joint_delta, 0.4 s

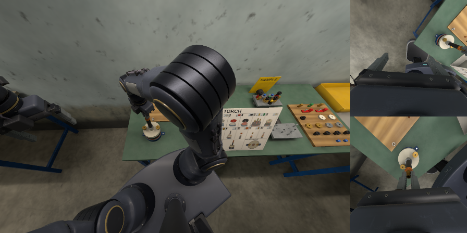R joints -74 36 -60 110 14 58 78, 377 -73 250, 0 0 -100, -94 -35 0, 11. L joints -14 4 1 92 -19 89 16, 384 226 409, 0 0 -100, 0 -100 0, 110. Torso joints 587. Base. Head -32 59. Camera 30 -35 765, 44 -27 -86, -52 -85 0

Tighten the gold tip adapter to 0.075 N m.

R436594369503631537896489 L500499500500500500500500 B500500500 E500500
